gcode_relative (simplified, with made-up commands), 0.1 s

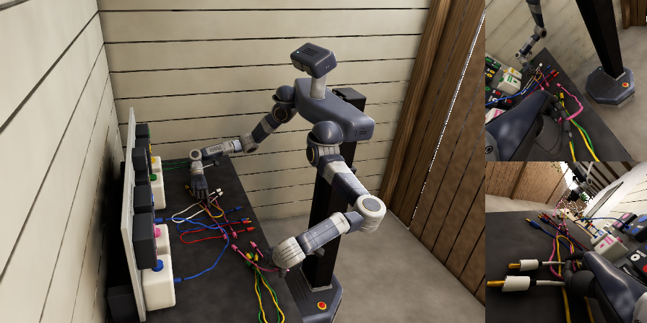R 495 -118 -9, 0 31 -95, -1 95 31, 0, tips 33 78 94, 28 110 121, 6 40 64, -10 38 59, -22 37 54. L 324 479 115, 0 0 -100, 7 100 0, 0, tips 18 -40 106, 19 -56 107, 6 -45 63, -10 -43 56, -22 -41 51. Base. Camera 653 1220 1014, -22 -83 -51, -97 24 2

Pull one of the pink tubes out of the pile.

T2 G91 G1 X0.7 Y4.0 Z-14.8
